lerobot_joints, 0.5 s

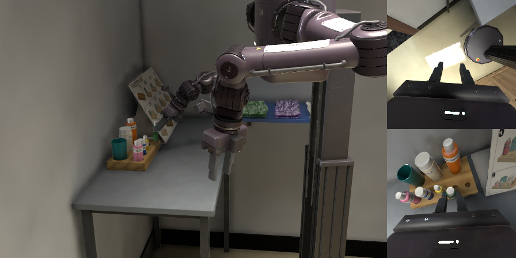R joints -26 39 3 109 -16 -41 68, 465 -372 110, 64 -11 -76, -36 -92 -17, 21. L joints 103 104 -114 131 -74 -6 66, 306 359 233, 11 -13 -98, -76 -65 0, 41. Torso joints 870. Base. Camera 440 1358 688, -7 -94 -32, -100 8 -2
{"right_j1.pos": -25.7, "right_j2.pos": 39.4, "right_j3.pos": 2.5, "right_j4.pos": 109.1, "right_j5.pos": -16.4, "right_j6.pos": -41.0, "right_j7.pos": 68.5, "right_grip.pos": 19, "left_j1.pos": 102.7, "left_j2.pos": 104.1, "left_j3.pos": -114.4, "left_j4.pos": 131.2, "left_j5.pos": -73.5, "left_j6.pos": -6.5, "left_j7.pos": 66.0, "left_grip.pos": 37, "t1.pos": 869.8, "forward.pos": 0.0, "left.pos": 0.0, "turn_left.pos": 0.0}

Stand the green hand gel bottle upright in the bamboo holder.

{"right_j1.pos": -19.8, "right_j2.pos": 43.5, "right_j3.pos": -3.9, "right_j4.pos": 104.9, "right_j5.pos": -13.0, "right_j6.pos": -42.6, "right_j7.pos": 58.8, "right_grip.pos": 13, "left_j1.pos": 102.7, "left_j2.pos": 104.2, "left_j3.pos": -114.4, "left_j4.pos": 131.3, "left_j5.pos": -73.5, "left_j6.pos": -6.5, "left_j7.pos": 66.0, "left_grip.pos": 37, "t1.pos": 869.8, "forward.pos": 0.0, "left.pos": 0.0, "turn_left.pos": 0.0}
